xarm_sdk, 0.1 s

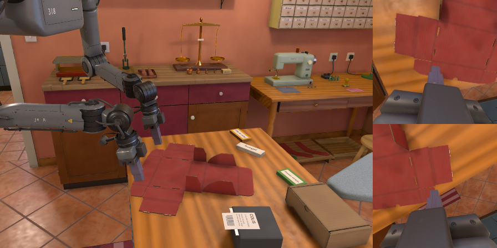R 351 -159 84, 22 1 -98, -2 -100 -1, 0. L 353 98 79, 22 -2 -98, -2 -100 1, 0. Base. Camera 596 -900 624, -12 90 -42, 99 14 2
right.set_servo_cartesian([351.2, -158.8, 84.3, -179.1, -12.7, -1.1])
right.set_gripper_position(0)
left.set_servo_cartesian([353.0, 97.7, 78.9, 179.2, -12.7, -1.0])
left.set_gripper_position(0)
base.move(0.0, 0.0, 0.0)

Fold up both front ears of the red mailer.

right.set_servo_cartesian([337.5, -171.6, 46.1, -179.9, -12.0, -1.0])
left.set_servo_cartesian([341.9, 101.9, 43.9, 179.7, -12.2, -1.2])
base.move(0.2, -0.1, 0.0)
